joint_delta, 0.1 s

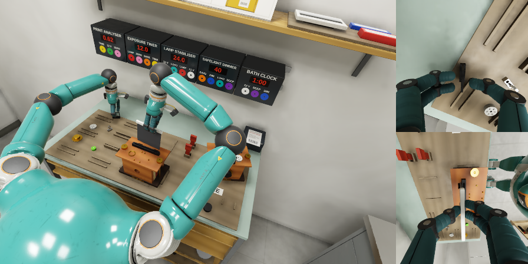R joints 140 54 -69 95 122 -100 -101, 430 -35 270, -2 12 -99, -100 1 2, 3, tips 0 -10 146, 12 11 146, -12 11 147. L joints 109 61 -73 56 -87 92 -133, 655 328 43, 0 0 -100, -89 -46 0, 22, tips 0 20 129, 12 -19 130, -12 -19 131. Torso joints 380. Base. Camera -101 -327 823, 72 15 -68, 32 -94 13

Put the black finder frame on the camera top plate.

R496496508509511510510497t500509496i500495498m500492497 L481497499505496479495501t500501500i500500500m500500500 B500500500
